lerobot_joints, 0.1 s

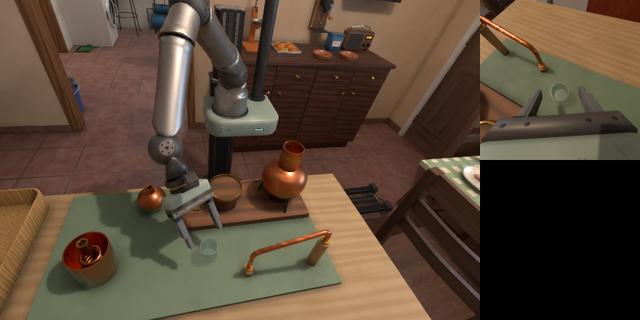R joints 41 42 18 99 54 29 75, 648 -172 906, 57 34 -75, 50 -86 0, 72. Torso joints 501. Camera 960 -204 1429, -72 22 -66, 20 97 11
{"j1.pos": 40.8, "j2.pos": 41.6, "j3.pos": 18.4, "j4.pos": 98.6, "j5.pos": 53.7, "j6.pos": 29.2, "j7.pos": 75.5, "grip.pos": 65, "t1.pos": 501.4}

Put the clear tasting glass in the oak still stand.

{"j1.pos": 40.6, "j2.pos": 42.8, "j3.pos": 18.7, "j4.pos": 98.1, "j5.pos": 54.0, "j6.pos": 28.4, "j7.pos": 74.9, "grip.pos": 65, "t1.pos": 501.3}
